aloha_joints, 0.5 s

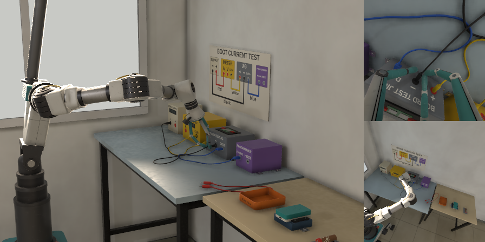R joints 117 43 -114 97 82 -63 -36, 776 -226 50, 37 2 -93, -6 100 0, 14, tips 0 -27 200, 6 4 200, -6 4 200. Torso joints 217. Base. Camera -212 -2322 695, 37 90 -22, 92 -38 0
[2.037, 0.742, -1.984, 1.692, 1.440, -1.094, -0.630, 0.08, 0.000, -0.027, 0.200, 0.006, 0.004, 0.200, -0.006, 0.004, 0.200, 0.217, 0.000, 0.000, 0.000]

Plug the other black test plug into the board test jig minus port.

[2.036, 0.745, -1.985, 1.699, 1.435, -1.093, -0.625, 0.00, 0.000, -0.022, 0.200, 0.002, 0.002, 0.200, -0.002, 0.002, 0.200, 0.217, 0.000, 0.000, 0.000]
